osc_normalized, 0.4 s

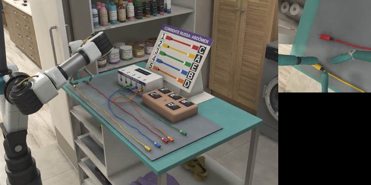R 488 309 32, 13 40 -91, -19 -89 -42, 29, tips 0 -21 168, 19 11 168, -18 11 168. Base. Camera -175 -1384 832, 49 75 -44, 83 -56 -4

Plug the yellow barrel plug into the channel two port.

[-0.069, 0.078, -0.043, 0.008, 0.033, 0.108, 0.66, 0.000, 0.000, 0.000, 0.000, 0.000, 0.000, 0.000, 0.000, 0.000, 0.000, 0.000, 0.000]
